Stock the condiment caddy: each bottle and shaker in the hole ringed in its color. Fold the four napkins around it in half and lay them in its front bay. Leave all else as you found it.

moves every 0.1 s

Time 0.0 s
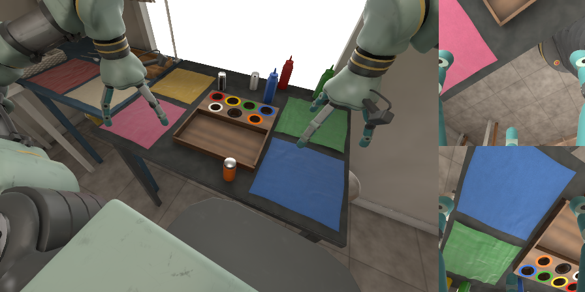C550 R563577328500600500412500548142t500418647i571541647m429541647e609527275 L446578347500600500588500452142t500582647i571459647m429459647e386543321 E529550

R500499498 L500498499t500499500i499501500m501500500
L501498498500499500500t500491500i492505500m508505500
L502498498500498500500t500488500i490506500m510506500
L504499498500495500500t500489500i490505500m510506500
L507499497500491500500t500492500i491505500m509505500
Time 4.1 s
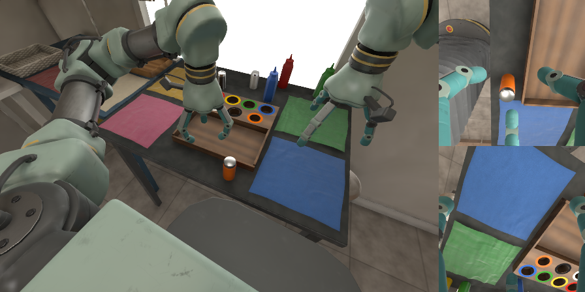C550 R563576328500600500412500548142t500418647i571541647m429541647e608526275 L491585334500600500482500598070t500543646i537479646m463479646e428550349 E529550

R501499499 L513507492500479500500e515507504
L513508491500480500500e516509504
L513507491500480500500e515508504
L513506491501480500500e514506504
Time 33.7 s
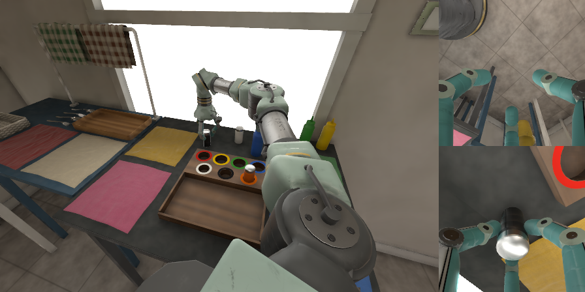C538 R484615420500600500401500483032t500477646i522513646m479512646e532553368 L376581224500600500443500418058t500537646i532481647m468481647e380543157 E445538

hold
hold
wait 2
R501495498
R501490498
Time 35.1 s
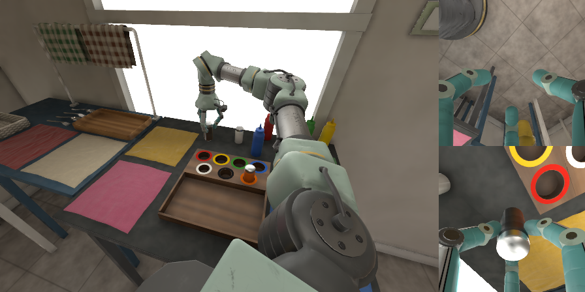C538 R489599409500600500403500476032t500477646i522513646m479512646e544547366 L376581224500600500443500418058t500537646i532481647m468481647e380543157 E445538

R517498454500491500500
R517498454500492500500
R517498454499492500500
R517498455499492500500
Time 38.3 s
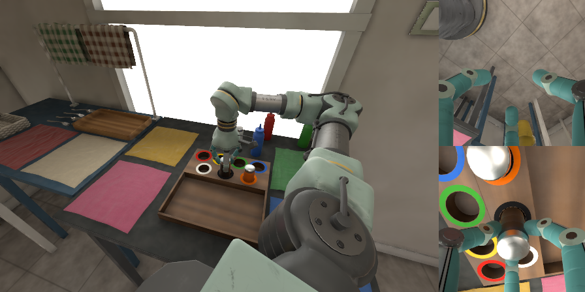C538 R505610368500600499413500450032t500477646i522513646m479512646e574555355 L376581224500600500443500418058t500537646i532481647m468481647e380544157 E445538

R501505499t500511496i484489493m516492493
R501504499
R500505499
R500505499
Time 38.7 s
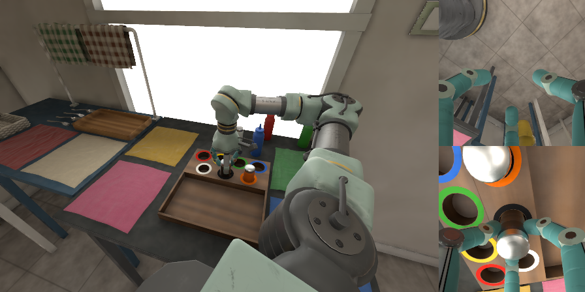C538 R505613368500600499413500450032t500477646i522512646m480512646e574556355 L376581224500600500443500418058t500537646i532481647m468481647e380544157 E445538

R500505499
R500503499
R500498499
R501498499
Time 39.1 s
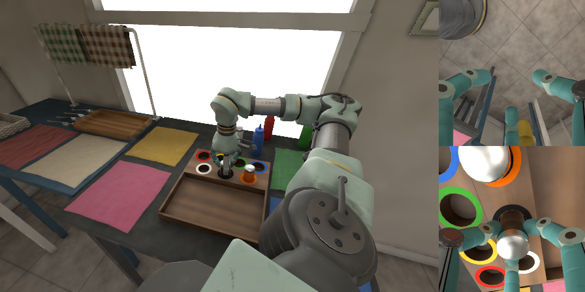C538 R505613368500600499413500450032t500477646i522512646m480512646e574556356 L376581224500600500443500418058t500537646i532481647m468481647e380544158 E445538

hold
Rt500512495i483491492
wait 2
Ri484491492m514492493
Rt500506498i492496497m507496497
Rt500499500i500500501m500501500
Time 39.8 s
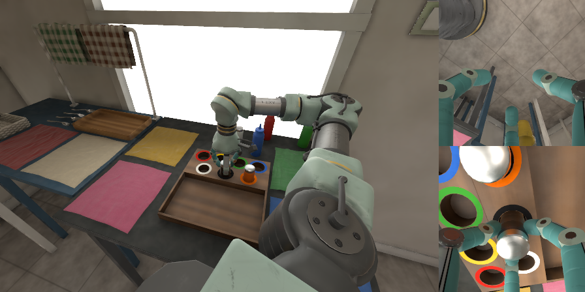C538 R505613368500600499413500450032t500477646i522512646m479512646e574556355 L376581224500600500443500418058t500537646i532481647m468481647e380544158 E445538

Rt500498500i502501500m499501500
Rt500497500i503501500m498501500
Rt500496500i503501500m497502500
Rt500491500i507504500m493504500
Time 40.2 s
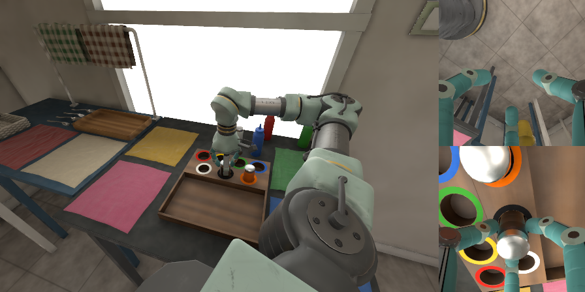C538 R505613368500600499413500450038t500473646i525514647m477514646e574556355 L376581224500600500443500418058t500537646i532481647m468481647e380544158 E445538

Rt500491500m492504500
hold
Ri502502500
hold
hold
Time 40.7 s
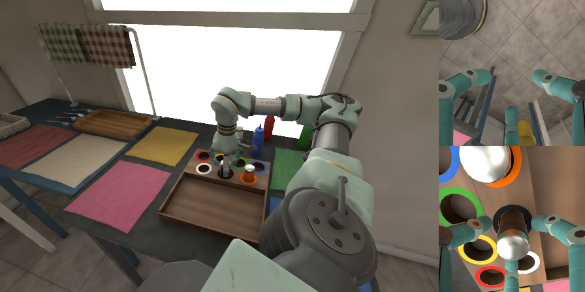C538 R505613368500600499413500450055t500464646i531518647m469518646e574556355 L376581224500600500443500418058t500537646i532481647m468481647e380544158 E445538

R501495499t500498500i502501500m498501500
R501490499
R500482499
R500474499
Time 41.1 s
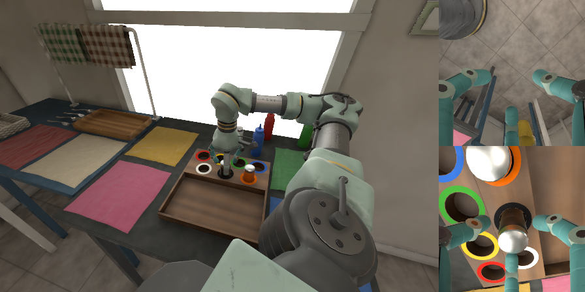C538 R505610368500600499413499450059t500462646i532519647m467518646e574556355 L376581224500600500443500418058t500537646i532481647m468481647e380544157 E445538

R500463499
R501456501
R502458511500499500500
R504466524500497500500
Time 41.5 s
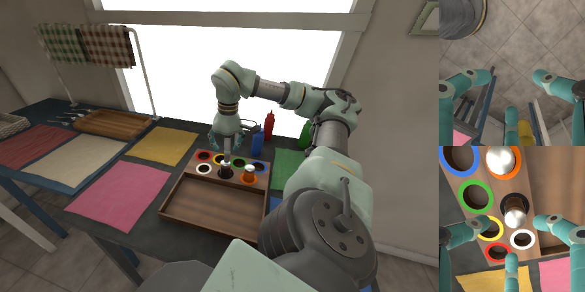C538 R505596370499600500414499449059t500462646i532519647m467519646e573554356 L376581224500600500443500418058t500537646i532481647m468481647e380544158 E445538

R506480537500495499500
R508490545501494499500
R509496549501494499500
R509497549501494500500
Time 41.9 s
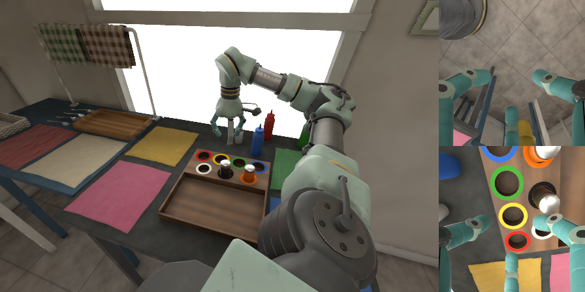C538 R508592386500600500418500443059t500462646i532519647m467519646e570552358 L376581224500600500443500418058t500537646i532481647m468481647e380544157 E445538

R509497549501493500500
R509497548501493500500
R509497549501493500500
R510497548501494500500
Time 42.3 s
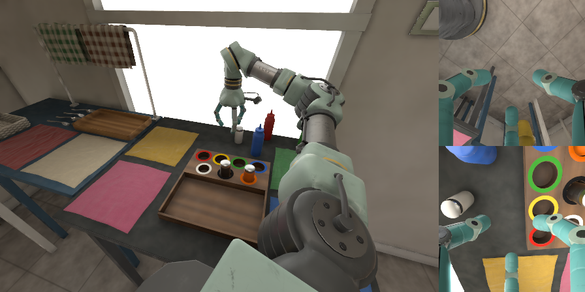C538 R511591404500600499423499437059t500462646i532519647m467519646e564551360 L376581224500600500443500418058t500537646i532481647m468481647e380544157 E445538

R514499547501495500500
R519501544e479491507
R525506541501498500500
R527510536
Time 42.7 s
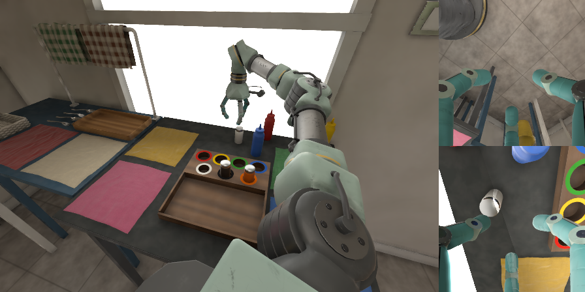C538 R518593421500600499425499434059t500462646i532519647m467519646e557548363 L376582224500600500443500418058t500537646i532481647m468481647e380544157 E445538

R522517525
R513521514
R505518505
R502513501
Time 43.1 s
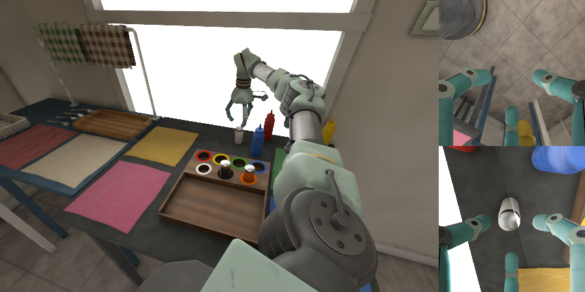C538 R522601426500600500425500433059t500462646i532519647m467519646e554550364 L376582224500600500443500418058t500537646i532481647m468481647e380544157 E445538

hold
R500501498
hold
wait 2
R501500499t500501500i498499499m501499500
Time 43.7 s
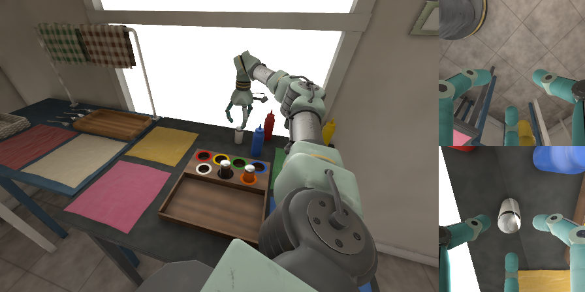C538 R522602426500600500425500433059t500462646i532519647m467519646e555550364 L376582224500600500443500418058t500537646i532481647m468481647e380544157 E445538

R501502499t500506499i492496498m507496499
R501505499t500501500i498499500m502499500
R500508500t500506498i492496498m508496498
R501512500t500499501i501500501m500501501
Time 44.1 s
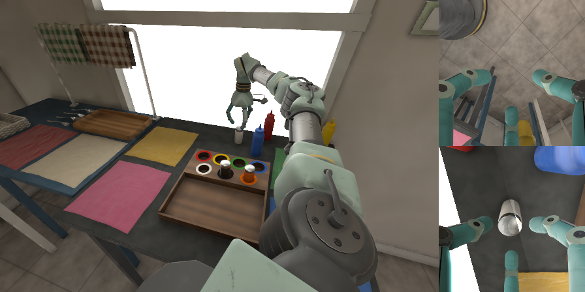C538 R522604427500600500425500433050t500466646i528516646m472516646e555551364 L376582224500600500443500418058t500537646i532481647m468481647e380544157 E445538

R501516501t500504499i495497499m505497499
R501518500t500499501i504502501m497502501
R501519500i503502501
R500516499
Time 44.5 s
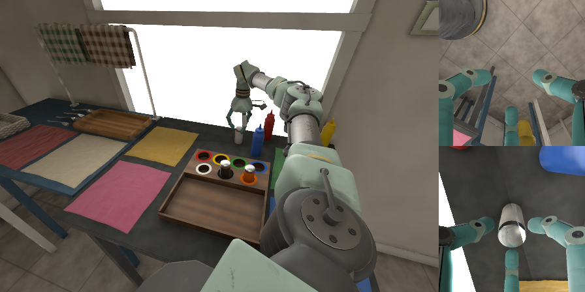C538 R522610427500600500425500433047t500467646i527515646m473516646e554553364 L376582224500600500443500418058t500537646i532481647m468481647e380544157 E445538

R501513499
R500508499
R500504499
hold
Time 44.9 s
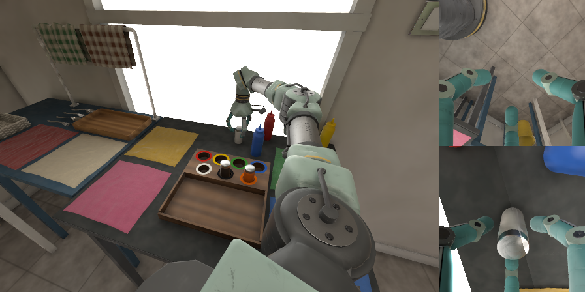C538 R523615427500600500425500433051t500466646i529517647m471517646e554555364 L376582224500600500443500418058t500537646i532481647m468481647e380544157 E445538

R500499498
hold
hold
hold
Rt500504500i496498500m503498500
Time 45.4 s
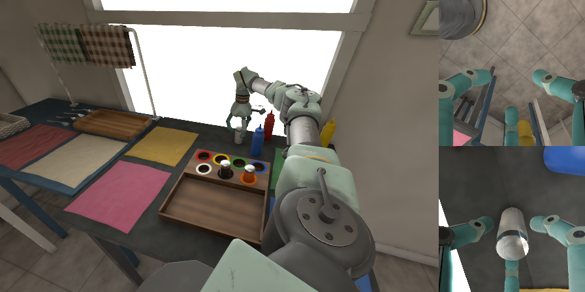C538 R522615427500600500425500433051t500467646i529517647m471517646e554555364 L376582224500600500443500418058t500537646i532481647m468481647e380544157 E445538

Rt500505500i495497500m504498500
Rm504498500
Rt500505500i495497500m504498500
Rt500505500i495497500m504498500
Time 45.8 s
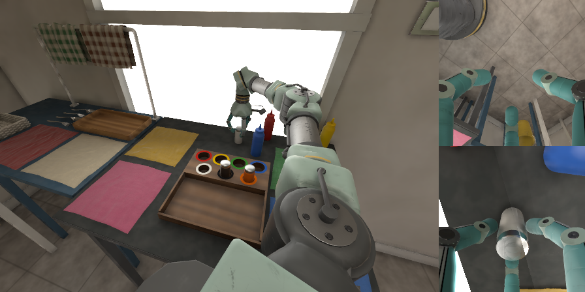C538 R523615427500600500425500433039t500473646i523514647m475515646e554555364 L376582224500600500443500418058t500537646i532481647m468481647e380544157 E445538

Ri495497500m504498500
Rt500505500i495497500m504498500
Rt500501500i498499499m501499500
Rt500505498i492496496m507496497
Rt500510496i486492493m513492494
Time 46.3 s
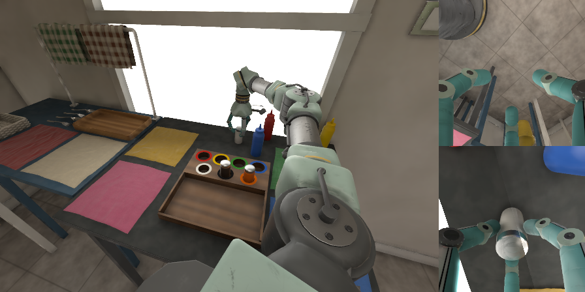C538 R523615427500600500425500433034t500476647i521512647m477513647e554555364 L376582224500600500443500418058t500537646i532481647m468481647e380544157 E445538

Rt500513494i483490491m517490492
Rm516491493
Ri484491492
hold
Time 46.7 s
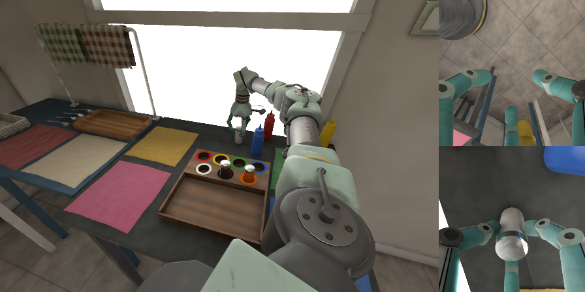C538 R522615427500600500425500433032t500477646i520512646m478513646e554555364 L376582224500600500443500418058t500537646i532481647m468481647e380544157 E445538

hold
R500495499
R500491499
R499483499
R498475499
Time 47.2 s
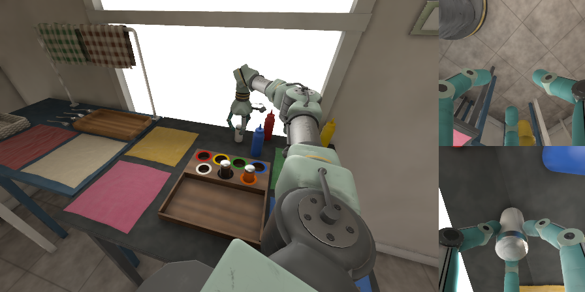C538 R522612427500600500425500433032t500477646i520512646m478513646e554554364 L376582224500600500443500418058t500537646i532481647m468481647e380544157 E445538

R496465499
R494460497
R487464490
R480473481
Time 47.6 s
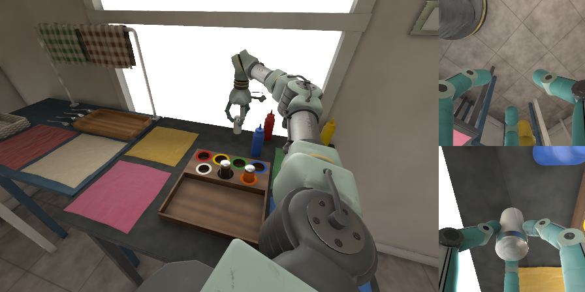C538 R520601427500600500425500433032t500477646i520512646m478513646e553550364 L376582224500600500443500418058t500537646i532481647m468481647e380544157 E445538

R473484473
R471492468
R470497466
R470499466500500500500
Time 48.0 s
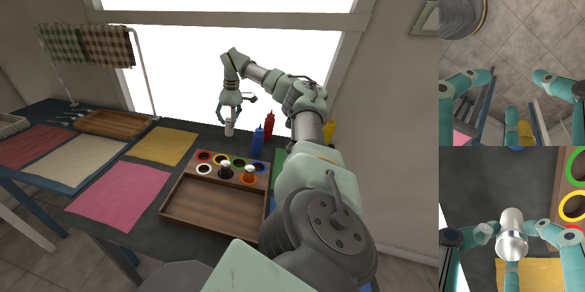C538 R509598415500600500425500433032t500477646i520512646m478513646e555550363 L376582224500600500443500418058t500537646i532481647m468481647e380544157 E445538

R470499465
R472499464500501500500
R475499461i485490492m516492492
R478499460500502500500
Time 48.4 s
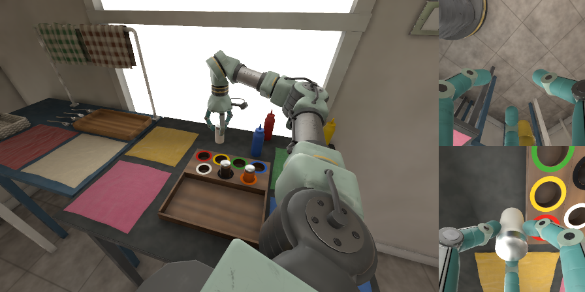C538 R499598402500600501425501434032t500477646i520512646m478513646e556551363 L376582224500600500443500418058t500537646i532481647m468481647e380544157 E445538

R481500459499502500500
R481500459499503501500
R481501459e498498500
R480501459500502500500
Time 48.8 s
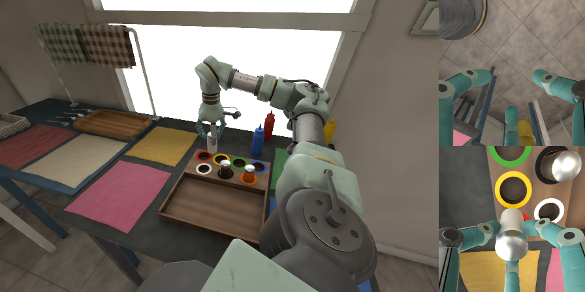C538 R493599390500600500423500436032t500477646i521511646m478513646e557552363 L376582224500600500443500418058t500537646i532481647m468481647e380544157 E445538

R480501459500502500500
R481503461500502500500
R485508469500502500500
R490512478
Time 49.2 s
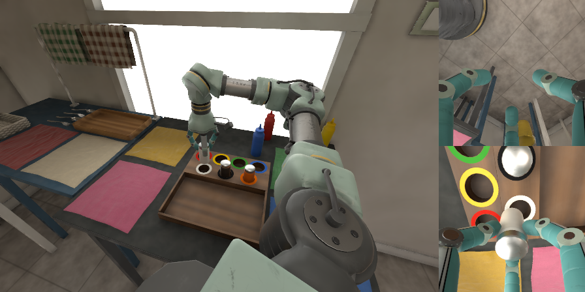C538 R486600377501600501421501438032t500477646i521511646m478513646e555551364 L376581224500600500443500418058t500537646i532481647m468481647e380544157 E445538

R496513488
R499510495
R501505499499500501500
hold
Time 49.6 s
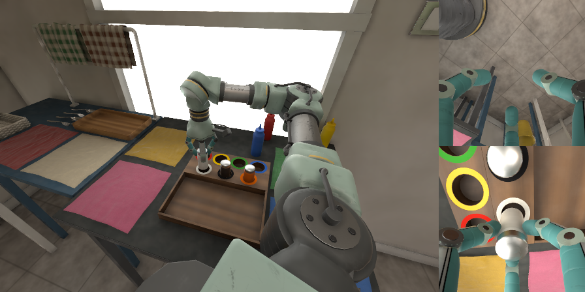C538 R485605374500600500421500439032t500477646i521511646m478513646e554553364 L376581224500600500443500418058t500537646i532481647m468481647e380544157 E445538

hold
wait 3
R500499498
R500500498
R501502497i484492493m515491494
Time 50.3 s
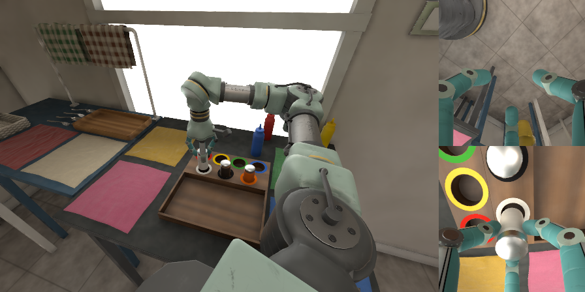C538 R485605374500600500421500439032t500477646i521511646m478513646e554553364 L376581224500600500443500418058t500537646i532481647m468481647e380544157 E445538

R501503497
R501504497
R501504498
R501504498
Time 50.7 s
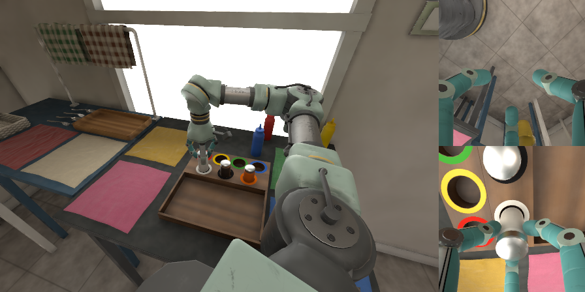C538 R485607373500600500421500439032t500477646i520512646m478513646e555554364 L376581224500600500443500418058t500537646i532481647m468481647e380544157 E445538

R501505499
R500505499
R500505499
R500505499
